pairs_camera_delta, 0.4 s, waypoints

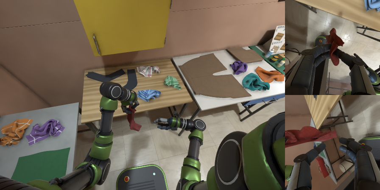R 101 188 801, -80 18 57, 56 58 60, 34, tips 0 -26 145, 12 25 147, -12 25 147. L -70 86 725, 0 58 81, 91 -33 23, 0, tips 0 8 143, 12 -8 145, -12 -8 145. Base. Head -9 54. Camera 1678, 0 -58 -81

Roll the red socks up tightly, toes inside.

R: position x=+0 y=+0 z=+0 grip=+1 thumb thumb_x=+0 thumb_y=+0 thumb_z=+0 index index_x=+0 index_y=+0 index_z=+0 middle middle_x=+0 middle_y=+0 middle_z=+0 | L: position x=-2 y=+0 z=-1 thumb thumb_x=+0 thumb_y=-11 thumb_z=-5 index index_x=+0 index_y=+8 index_z=-3 middle middle_x=+0 middle_y=+10 middle_z=-4 | base forward=+0 left=+0 turn_left=+0.0 | head pan=+0.0 tilt=-0.1
